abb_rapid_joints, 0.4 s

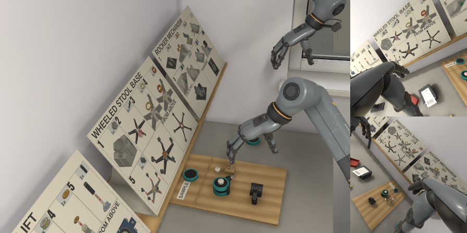R joints 46 125 -13 125 -66 70 -143, 407 -226 1294, 0 0 -100, 100 0 0, 96, tips 17 -13 122, 29 106 123, 6 107 125, -18 107 121. L joints 64 57 -37 116 59 -98 60, 591 143 1234, 0 0 -100, -100 0 0, 96, tips 17 13 122, 29 -106 123, 6 -107 125, -18 -107 121. Torso joints 726. Base. Camera 715 948 1956, 8 -81 -59, -99 -3 -10
T_ROB_R: MoveAbsJ [46.1,124.7,-13.4,124.6,-65.7,69.6,-143.3], vmax, fine, tool0;
T_ROB_R: g_MoveTo 96.0;
T_ROB_R: Set_thumb [16.8,-12.7,121.9];
T_ROB_R: Set_index [29.1,106.0,123.5];
T_ROB_R: Set_middle [5.6,107.0,124.6];
T_ROB_R: Set_ring [-18.0,106.8,121.1];
T_ROB_L: MoveAbsJ [64.1,57.4,-36.6,116.4,59.2,-97.9,59.6], vmax, fine, tool0;
T_ROB_L: g_MoveTo 96.0;
T_ROB_L: Set_thumb [16.9,12.7,122.0];
T_ROB_L: Set_index [29.1,-106.0,123.5];
T_ROB_L: Set_middle [5.6,-106.9,124.6];
T_ROB_L: Set_ring [-18.0,-107.0,121.0];
Set_torso [725.7];
Set_base [0.0,0.0,0.0];

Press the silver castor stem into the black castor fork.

T_ROB_R: MoveAbsJ [46.8,121.8,-16.3,123.2,-69.3,69.5,-141.1], vmax, fine, tool0;
T_ROB_L: MoveAbsJ [64.2,57.2,-36.7,116.2,59.1,-97.9,59.6], vmax, fine, tool0;
